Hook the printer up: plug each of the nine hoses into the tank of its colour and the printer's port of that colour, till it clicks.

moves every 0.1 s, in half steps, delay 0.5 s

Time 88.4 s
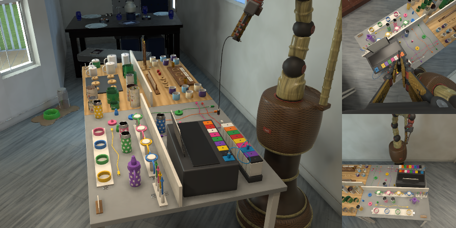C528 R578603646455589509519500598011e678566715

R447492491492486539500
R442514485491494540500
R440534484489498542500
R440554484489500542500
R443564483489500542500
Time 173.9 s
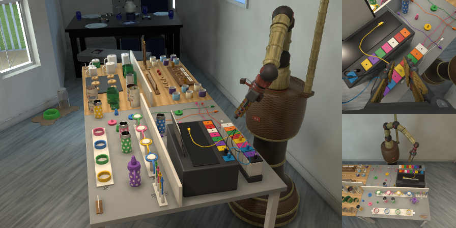C528 R584705633471593524563500577028e647597705

R469496512467570491500
R472498512468570494500
R473498510468570499500
R473498510470570503500
R473500510476572505500
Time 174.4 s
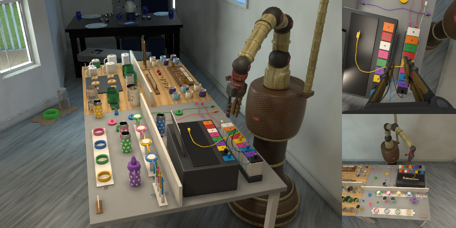C528 R575704634498600507596500527028e635597708

R473498507484574505500
R472500504491576506500
R470500503494576505500
R470500503498576503500
R470498503499576502500
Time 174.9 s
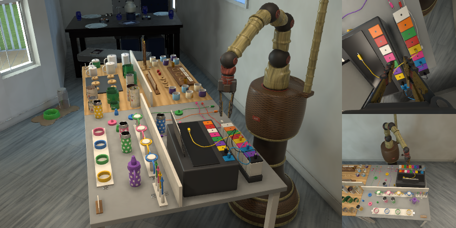C528 R568705636496599485595499470028e636594719

R469498502500578500500
R469498502500578500500
R469500502500578500500
R469498502500578500500
R468500504500578500500
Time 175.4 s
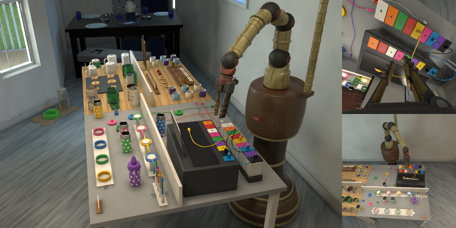C528 R561706636483598488556499417028e635594718

R468500504502578501500
R468500504502578501500
R467500501499576502500
R466500503499576502500
R466500505500578500500
